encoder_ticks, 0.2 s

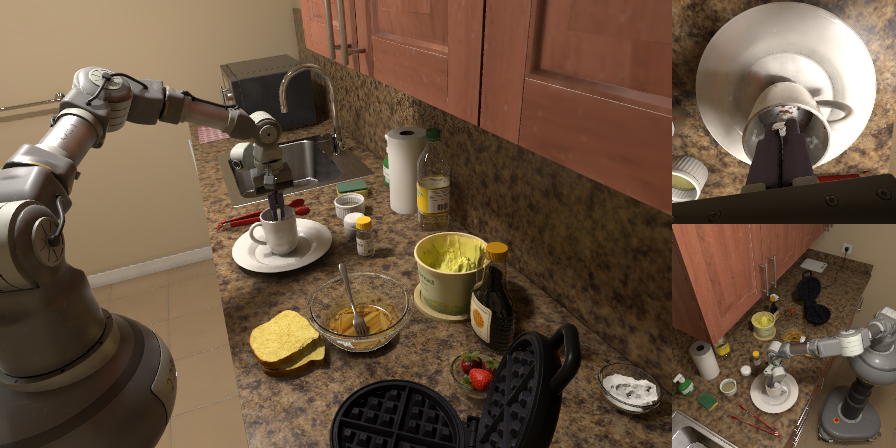R joints -75 71 -56 80 -114 -62 98, 447 425 126, 0 6 -100, -100 2 0, 7. Torso joints 310. Camera 308 -637 667, 23 84 -49, 94 -31 -10
1189,2851,1410,2955,746,1341,3166,7,310

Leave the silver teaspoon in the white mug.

1190,2858,1413,2951,749,1347,3164,0,310
